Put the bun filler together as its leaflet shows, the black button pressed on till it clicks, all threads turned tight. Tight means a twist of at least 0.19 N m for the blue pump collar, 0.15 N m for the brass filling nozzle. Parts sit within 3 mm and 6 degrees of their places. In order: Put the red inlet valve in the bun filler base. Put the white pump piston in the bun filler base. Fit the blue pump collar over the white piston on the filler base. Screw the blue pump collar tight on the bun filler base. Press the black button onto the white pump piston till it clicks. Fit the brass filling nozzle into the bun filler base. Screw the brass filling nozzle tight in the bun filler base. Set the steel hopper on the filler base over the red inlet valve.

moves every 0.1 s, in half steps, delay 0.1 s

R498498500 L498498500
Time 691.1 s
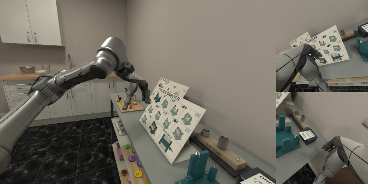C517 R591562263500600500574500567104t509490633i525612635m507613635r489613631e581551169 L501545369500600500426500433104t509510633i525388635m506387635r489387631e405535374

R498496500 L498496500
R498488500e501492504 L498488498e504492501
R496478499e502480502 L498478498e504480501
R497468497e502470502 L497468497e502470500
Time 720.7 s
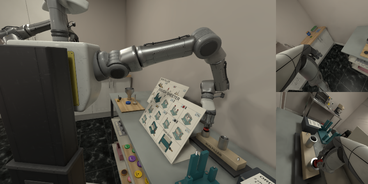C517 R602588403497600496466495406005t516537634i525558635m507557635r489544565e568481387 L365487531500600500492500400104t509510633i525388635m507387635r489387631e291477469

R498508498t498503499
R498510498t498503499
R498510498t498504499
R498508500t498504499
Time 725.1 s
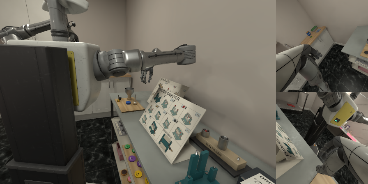C517 R518545486500600499424500435032t515526634i525575635m507574635r489543572e565495428 L365487531500600500492500400104t509510633i525388635m507387635r489387631e291477469

R451530598502514500500e456530593
R455532596502512500500
R459534597502512500500
R463540598502512500500
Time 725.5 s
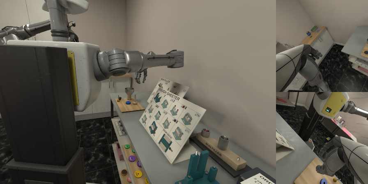C517 R508551507500600499418500443032t515526634i525575635m507574635r489543572e556501447 L365487531500600500492500400104t509510633i525388635m507387635r489387631e291477469

R466548595502512498500
R467556589504512499500
R470568577504512499500
R476576562502512498500
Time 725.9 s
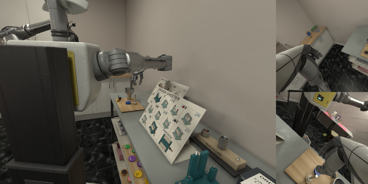C517 R501561528500600499413499450032t515526634i525575635m507574635r489543572e543509463 L365487531500600500492500400104t509510633i525388635m507387635r489387631e291477469

R483574539502510498500
R489566520502508498500
R497548505
R498530500502502500500
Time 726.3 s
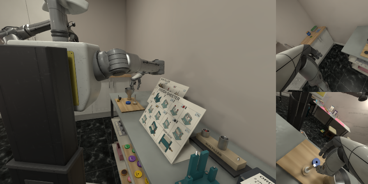C517 R498576538500600499410500457032t515526634i525575635m507574635r489543572e535517470 L365487531500600500492500400104t509510633i525388635m507387635r489387631e291477469

R498512498
hold
hold
hold
hold
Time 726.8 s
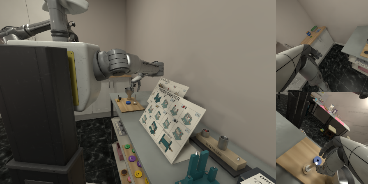C517 R497580538500600500410500457032t515526634i525575635m507574635r489543572e534519471 L365487531500600500492500400104t509510633i525388635m507387635r489387631e291477469

hold
R501500496
hold
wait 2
R499510496t501504500i500497500m500497500
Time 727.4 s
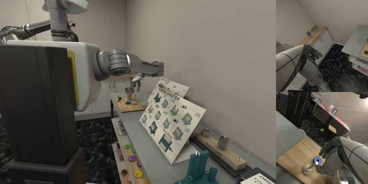C517 R498580538500600500410500457032t515526634i525575635m507574635r489543572e534519470 L365487531500600500492500400104t509510633i525388635m507387635r489387631e291477469

R499524496t500503500i500499500m500498500
R501532496t500507499i500498500m500497499r500500497
R501534496502500500500t500501500i500498500m500499500r500500499
R501534496t500502500i500499500m500498500
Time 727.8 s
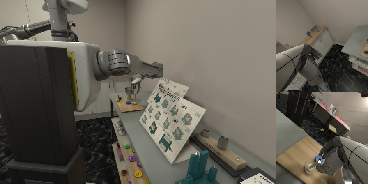C517 R498586538500600500409500457025t515531634i525573635m507572635r489543570e534522470 L365487531500600500492500400104t509510633i525388635m507387635r489387631e291477469

R499532496t500504499i500498499m500497499r500501498
R498522498t500499500i501500500m500499500r500500501
R498512498i501500500m500501500
R500506498
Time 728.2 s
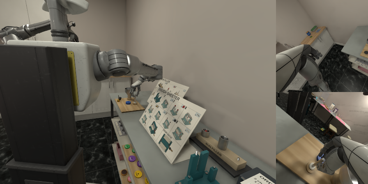C517 R498592538500600500409500457022t516533634i526571635m507570635r489544570e533525470 L365487531500600500492500400104t509510633i525388635m507387635r489387631e291477469

hold
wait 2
Rt500502500i500498500m500497500
Rt501504500i500496500m500495500
hold
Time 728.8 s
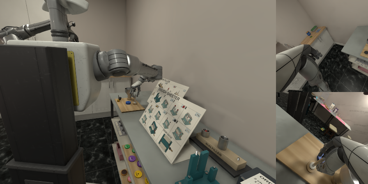C517 R498593538500600501410500457023t515531634i526571635m507570635r489543571e532526470 L365487531500600500492500400104t509510633i525388635m507387635r489387631e291477469

Rt501503500i500496500m500495500
Rt500503500i500496500m500495500
Ri500496500m500495500
Rt500503500i500496500m500495500
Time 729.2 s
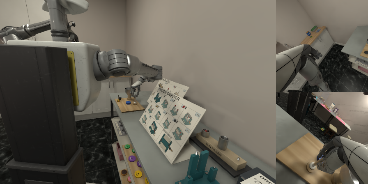C517 R498593538500600501410500457013t516536634i526565635m507563635r489543571e532526470 L365487531500600500492500400104t509510633i525388635m507387635r489387631e291477469

Rt500503500i499496500m500495500
Rt500503500i500496500m500495500
Rt500499500i500496500m500500499
Ri500496500m500501499
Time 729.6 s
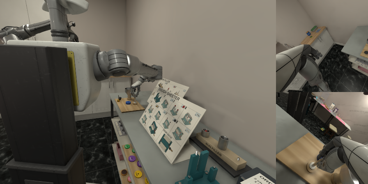C517 R498593538500600501410500457006t516537634i526561635m507559636r489543571e532526470 L365487531500600500492500400104t509510633i525388635m507387635r489387631e291477469

Ri500495500
Rt500502500i499500500m500499500
Rt501507499i499499499m500497499r500500499
Rt501508498i499499499r500500497
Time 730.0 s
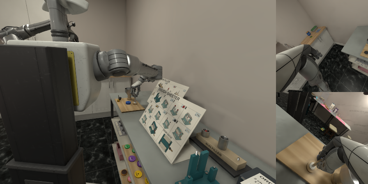C517 R498593538500600501410500457006t516536634i526558636m507560635r489543571e532526470 L365487531500600500492500400104t509510633i525388635m507387635r489387631e291477469

Rt500506498
R499490496t500506498i499496498m499496498r500500497
R499474496t500507498i499495498r500500497
R499448496t500507498r500500497
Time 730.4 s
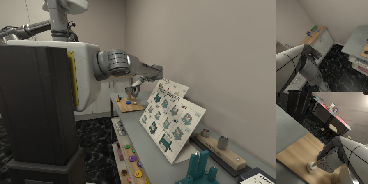C517 R498592538500600501410500457004t517538634i525558635m507559635r489543568e533526470 L365487531500600500492500400104t509510633i525388635m507387635r489387631e291477469

R499420494t500508498m500496499r500500497
R501400488t500508498r500501497
R501394480498500500500t500509497m500495498r500501497
R503394470t500510496i499495498r500501497
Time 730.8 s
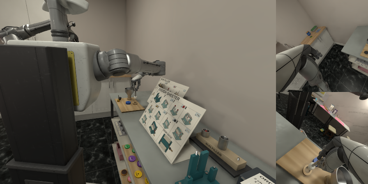C517 R498574536500600501410501457003t517539634i525558635m507559635r489544564e537518469 L365487531500600500492500400104t509510633i525388635m507387635r489387631e291477469

R503396460t500511496m500494497r500501498
R504404446t500511497
R506412430t499510497r500502499
R509426416498498502500t499511497
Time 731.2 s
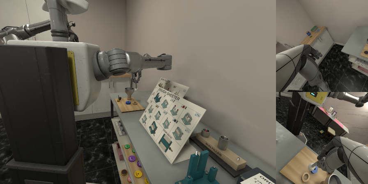C517 R499553527501600501410501457002t517539634i526557635m507559635r489545561e545506462 L365487531500600500492500400104t509510633i525388635m507387635r489387631e291477469

R509440406498496502500t499511497
R509456397498496502500t499511497
R510470392498496502500t499511497
R515478391498494502500t499511497e541472421
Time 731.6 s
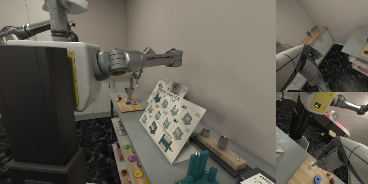C517 R501541507501600501411501455002t517539634i526557635m507559635r489547560e556499447 L365487531500600500492500400104t509510633i525388635m507387635r489387631e291477469

R517480391498494502500t499511496m499493497
R521482390498494502500t499511496
R527482391498494502500t499511496i499496499
R533482393498494502500t499510497
